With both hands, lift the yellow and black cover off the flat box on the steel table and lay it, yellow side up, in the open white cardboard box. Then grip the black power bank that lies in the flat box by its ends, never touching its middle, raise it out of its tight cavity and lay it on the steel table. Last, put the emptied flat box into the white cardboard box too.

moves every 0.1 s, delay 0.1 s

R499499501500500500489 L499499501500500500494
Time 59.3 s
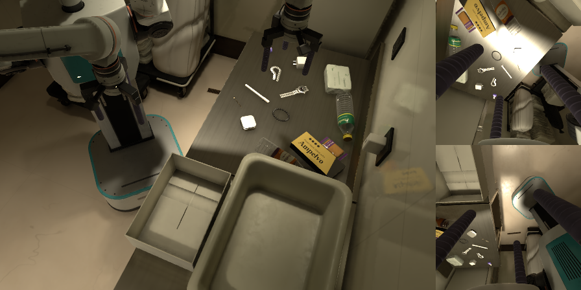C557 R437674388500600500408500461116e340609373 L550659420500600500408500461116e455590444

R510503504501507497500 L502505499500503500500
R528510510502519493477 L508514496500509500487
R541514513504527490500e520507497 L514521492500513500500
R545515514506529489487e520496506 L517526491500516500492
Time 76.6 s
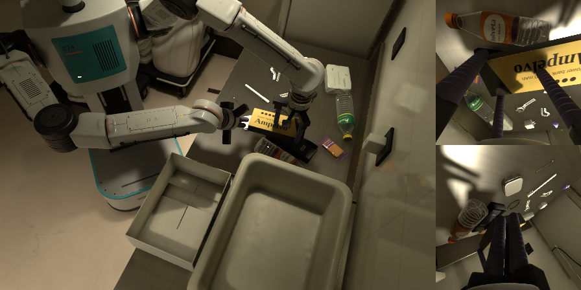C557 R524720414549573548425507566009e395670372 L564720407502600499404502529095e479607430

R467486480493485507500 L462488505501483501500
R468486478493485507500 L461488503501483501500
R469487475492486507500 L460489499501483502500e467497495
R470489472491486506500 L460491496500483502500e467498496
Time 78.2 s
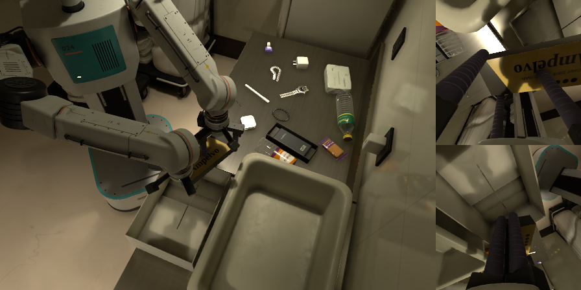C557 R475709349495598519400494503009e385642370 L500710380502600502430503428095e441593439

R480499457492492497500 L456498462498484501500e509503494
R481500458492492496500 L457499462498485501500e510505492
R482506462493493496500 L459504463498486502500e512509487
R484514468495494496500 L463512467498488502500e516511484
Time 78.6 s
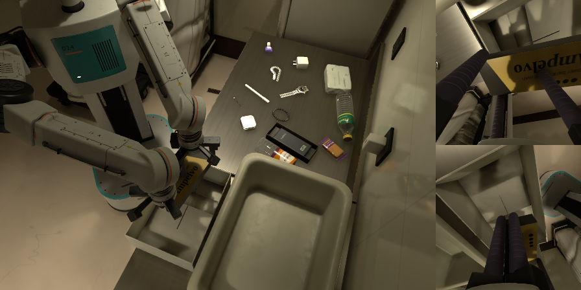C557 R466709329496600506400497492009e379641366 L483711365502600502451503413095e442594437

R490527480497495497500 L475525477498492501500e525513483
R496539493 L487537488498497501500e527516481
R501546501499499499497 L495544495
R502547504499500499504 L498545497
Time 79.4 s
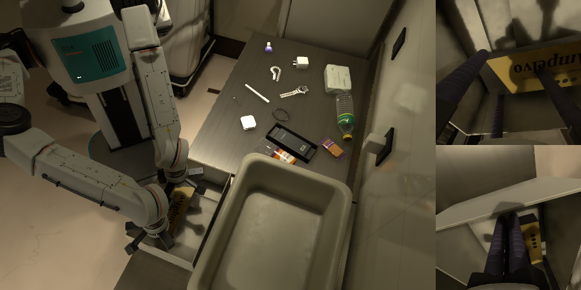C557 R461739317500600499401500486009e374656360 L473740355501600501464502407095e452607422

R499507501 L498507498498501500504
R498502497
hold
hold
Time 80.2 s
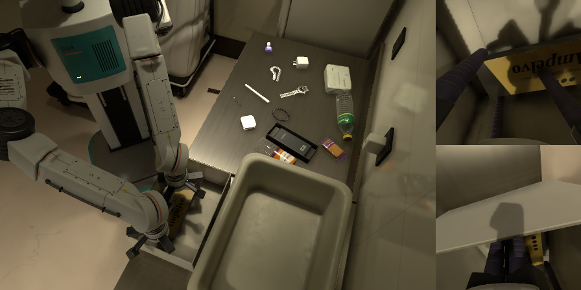C557 R461743316500600500401500486009e374659359 L472744355501600500463500407099e452609420

hold
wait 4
R499498502 L501499501
hold
hold
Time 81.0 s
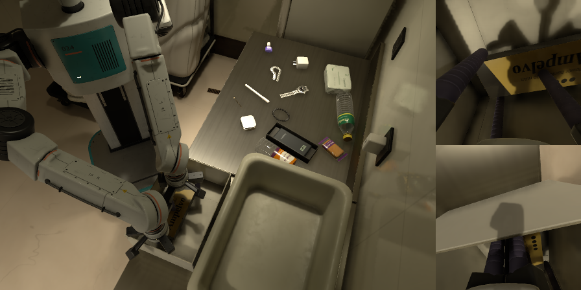C557 R461743316500600500401500486009e374659359 L472745355501600500463500407099e453609420

hold
R499490501 L499483501
R499480501 L499465501
R498472502 L499454501
R499470502 L499453501
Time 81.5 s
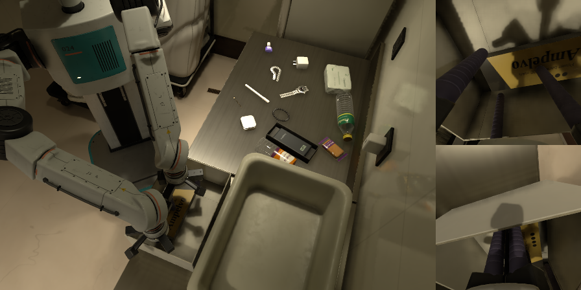C557 R461739316500600500401500486009e373656359 L472737354501600500463500407099e452605424

R499470501 L499451500
R500471501 L501451501500501500497
R499470502 L510454505501504500500
R499468502 L520460510501509501490
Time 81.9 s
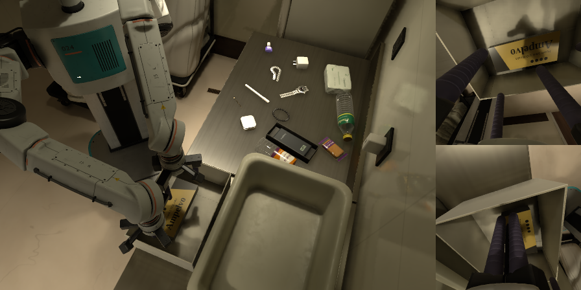C557 R460726316500600500401500486009e373650360 L472716355501600500462500407099e449596434

R500468501 L534476516500515501500
R500468502500500500510 L544491520500520500493
R501469506500498500500 L547498521500521500500
R500471511500496500503 L547499521501521500493
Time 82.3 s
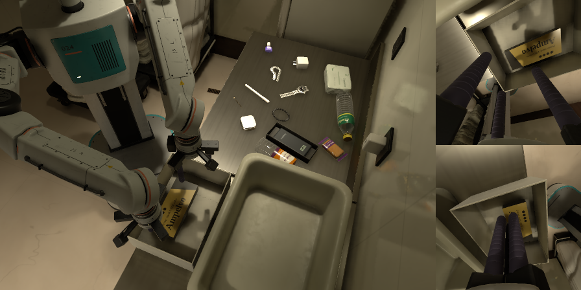C557 R460713316501600500401501486009e373643362 L486705361500600500443500418082e460591443

R501479520500493500500 L547499522501522499500
R503487527499490500496 L547499522500522499493
R504494532499489500500 L546499521500521500500
R505497533499489499506e496491502 L547499521500521500493
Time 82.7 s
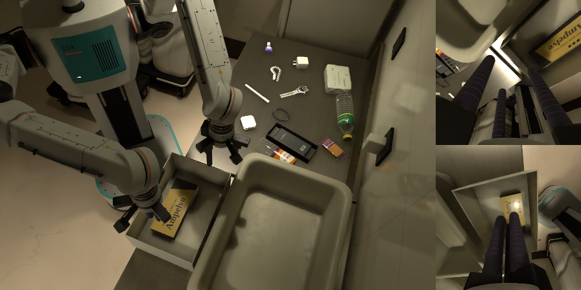C557 R462704324501600499403501475012e370636364 L508705370500600500419500441068e477592451

R504500532500489499500 L547501521500521499500
R504499532500488499503 L547502520500522499492
R504499532500488499500 L546504519500522499500e538518515
R504498532499489500503 L546507518500522499493e538521514
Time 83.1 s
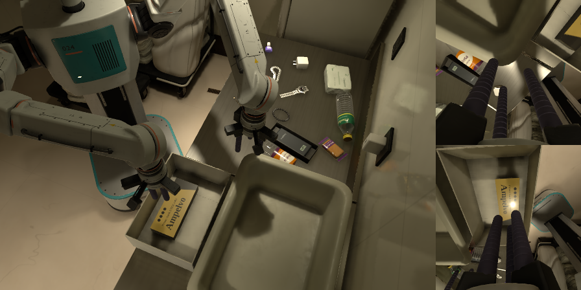C557 R464703338502600498409501459021e367632364 L529706379500600500404500470052e493596459

R504498532499489500500 L546510517500522499500
R504499532500488499500 L547512515500521499493
R503499532500488499500 L546514514500521499500
R503499532499489500505 L545516513500522499493
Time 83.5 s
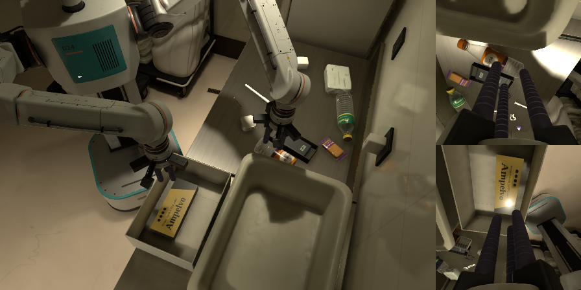C557 R467703352503600497418501443024e367630365 L550710386500600500400500504038e509605466

R504499532499489500500 L545518513500522499500
R505498533499489500503 L545518513500521499493
R504498532499489500500 L544518512500521499500
R504499532499488499503 L542520511500520500497e522538499
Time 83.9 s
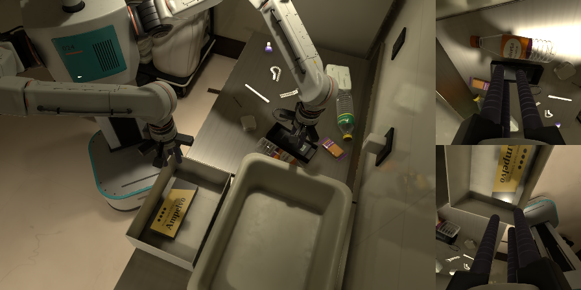C557 R469703366504600496429500430032e368628367 L571719392500600501407500536024e520618469

R503499531500489499500 L535525510500517499500e519536496
R503499528500490500500 L526530507499513499500
R502499522499492500500 L514529503499507499500
R500499514499495500500 L504524501499503499500
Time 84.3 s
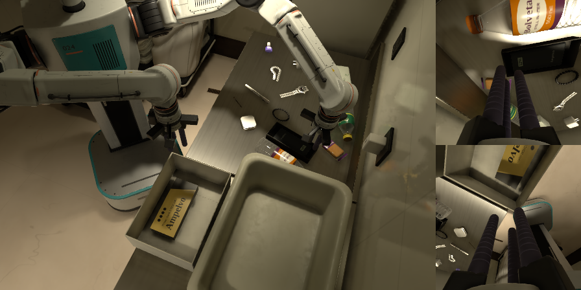C557 R471702380506600495442499419035e370626369 L587730397500600501420499559021e528633468

R499499507 L499512500
hold
L498498500
hold
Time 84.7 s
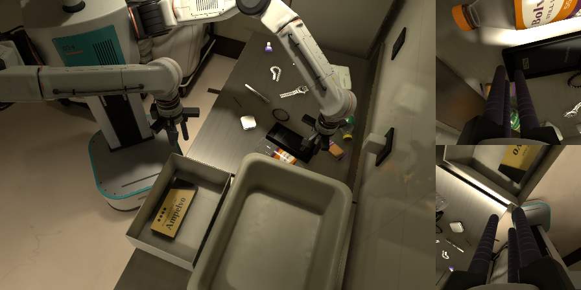C557 R472703384506600494445498416035e372626370 L589737397500600500421500562021e530636467

hold
hold
L497498500
R498499500
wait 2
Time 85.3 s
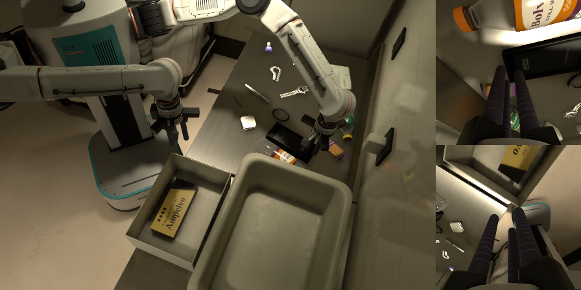C557 R472703383506600494445498416035e372626370 L589737396500600500421500562021e530636467

hold
L500507500
L501515500
R499499500 L501517500
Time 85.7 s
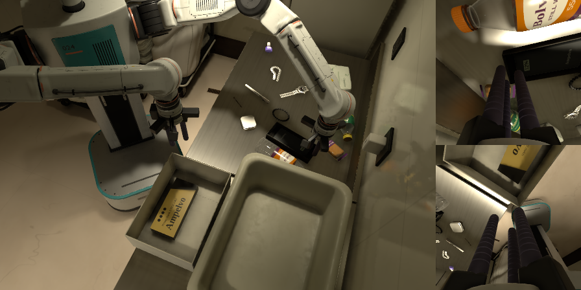C557 R472703383506600494445498416035e372626370 L589740396500600500421500561021e530637467

L500514500500500500500
L498512500
L498510501
L498505501
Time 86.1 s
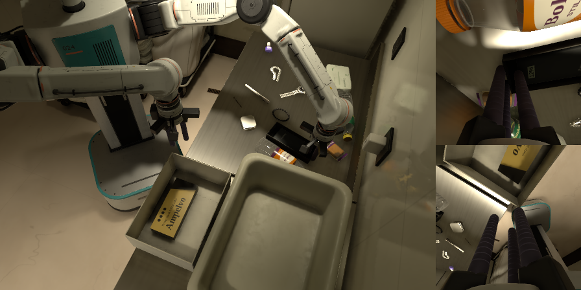C557 R472703383506600494445498416035e372626370 L589747396500600500421500561021e530641464

hold
hold
L499498501500500500479
hold
hold
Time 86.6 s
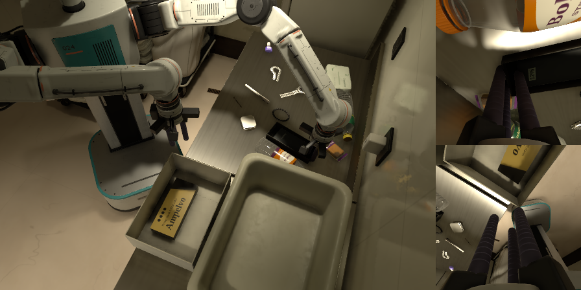C557 R472703383506600494445498416035e372626370 L589748396500600500421500561021e531641464

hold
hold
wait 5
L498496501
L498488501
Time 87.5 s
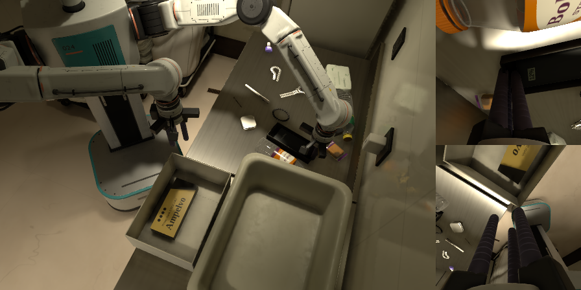C557 R472703383506600494445498416035e372626370 L589748396500600500421500561009e531641464

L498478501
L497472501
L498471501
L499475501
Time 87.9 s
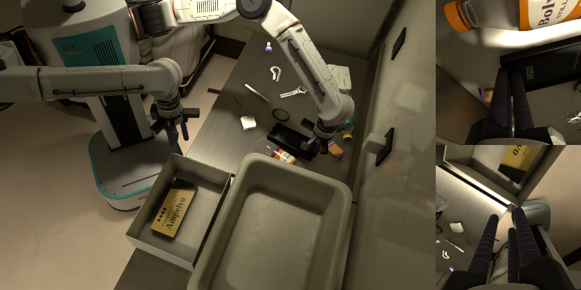C557 R472703383506600494445498416035e372626370 L589741396500600500421500561012e530637466

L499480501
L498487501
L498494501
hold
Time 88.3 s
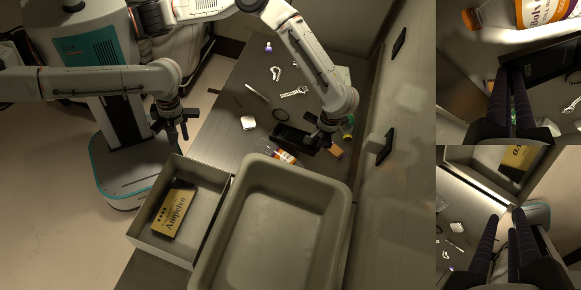C557 R472703383506600494445498416035e372626370 L589733396500600500421500561015e529634467

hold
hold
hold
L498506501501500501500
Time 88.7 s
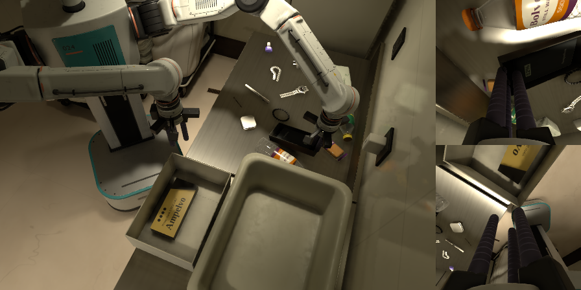C557 R472703383506600494445498416035e372626370 L589733396500600500421500561013e529634467

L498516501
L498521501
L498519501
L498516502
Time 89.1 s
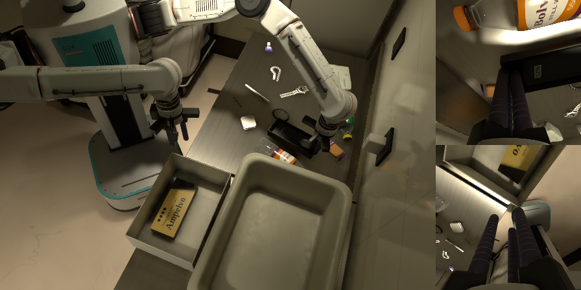C557 R472703383506600494445498416035e372626370 L589739396500600501421499561009e529637465

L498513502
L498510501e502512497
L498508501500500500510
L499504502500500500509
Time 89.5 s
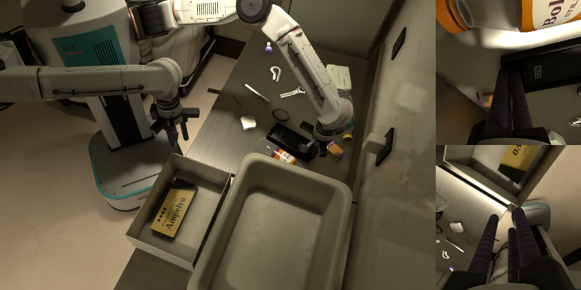C557 R472703383506600494445498416035e372626370 L589746396500600501421499562009e530641464

L499500501
hold
hold
L498498501500500499482
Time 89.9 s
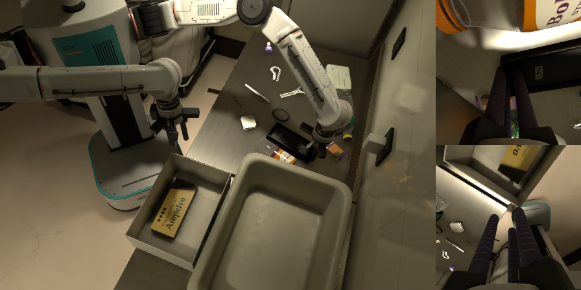C557 R472703383506600494445498416035e372626370 L589748396500600501421499562018e531642464

hold
hold
hold
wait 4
L499496501
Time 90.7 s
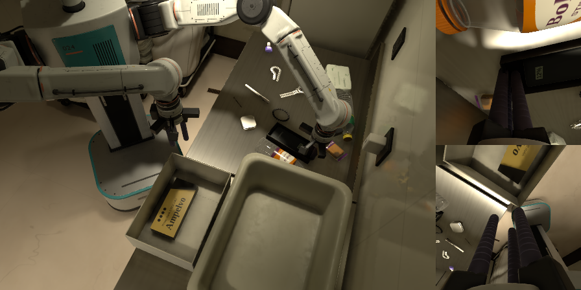C557 R472703383506600494445498416035e372626370 L589748396500600501421500562009e531641464

L499488501
L499478501
L498473501
L498471501500500501500
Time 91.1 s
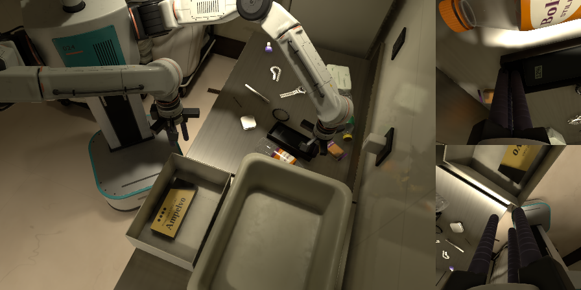C557 R472703383506600494445498416035e372626370 L589742396501600500421501561009e530639466

L498474501
L498479501
L498488501
hold
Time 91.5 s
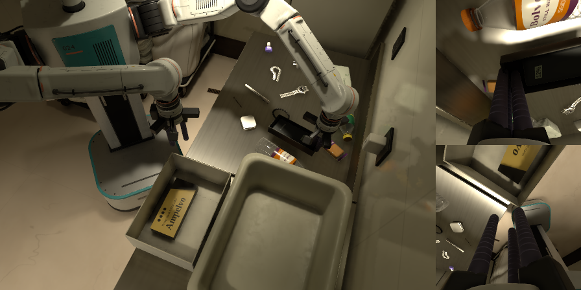C557 R472703383506600494445498416035e371626370 L589733396500600500421500562009e529635468

hold
L491487506501497501500
L482477512501494501500
L473476517500490500500
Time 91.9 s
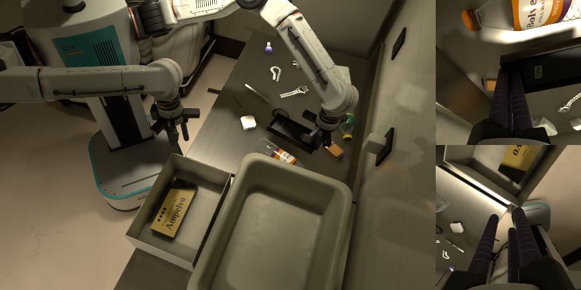C557 R472703383506600495445498416035e372626370 L587730397500600500419500559009e529633469

L469483520501486500500
L469491520501484501500e492481517
L470497519501483502500e492484514
L470499518501482502500e490483511
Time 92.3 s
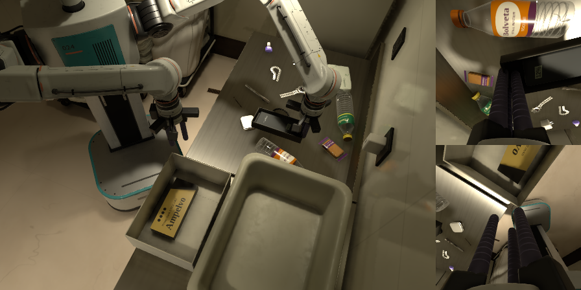C557 R471702383506600494445498416035e371626370 L575725405501600499408501540009e525621480

L470498518501482501500e488482508
L470498517501483501500e487482506
L470498516501483501500e486483503
L470498515501483501500e485483501
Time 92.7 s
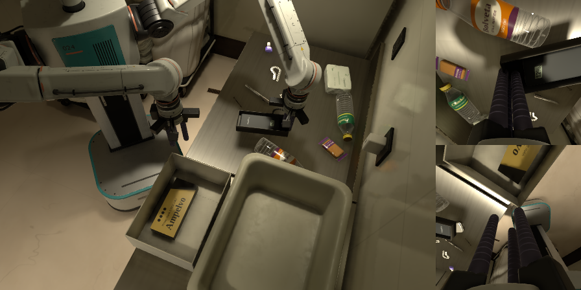C557 R472703383506600494445498416035e372626370 L562725413500600499401500514009e519612486

L470499515501483501500e485483500
L471499514501483501500e484483499
L470499514501483501500e483484498
L470498513500483501500
